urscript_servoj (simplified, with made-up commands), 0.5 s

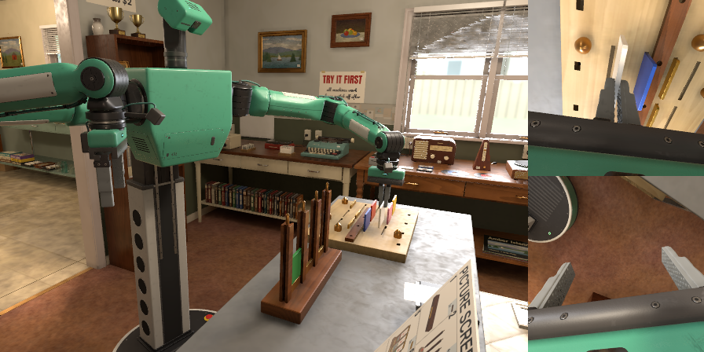R joints 102 81 -92 123 -83 97 -12, 436 -410 321, 0 0 -100, 82 -58 0, 110. L joints 77 61 -90 90 84 -79 -44, 607 425 133, 0 -1 -100, -96 -28 0, 5. Torso joints 723. Base. Camera 1106 -704 527, -66 71 -25, 73 68 1
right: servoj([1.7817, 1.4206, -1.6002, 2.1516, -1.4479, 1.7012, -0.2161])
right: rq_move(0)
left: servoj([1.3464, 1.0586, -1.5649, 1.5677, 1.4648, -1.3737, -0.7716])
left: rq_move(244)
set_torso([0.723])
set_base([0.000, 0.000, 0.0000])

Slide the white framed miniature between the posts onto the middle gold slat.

right: servoj([1.7794, 1.4212, -1.6019, 2.1522, -1.4504, 1.6978, -0.2166])
left: servoj([1.4547, 0.9470, -1.5242, 1.7083, 1.5020, -1.5257, -0.5299])
left: rq_move(255)
set_torso([0.724])
set_base([0.000, 0.000, 0.0002])
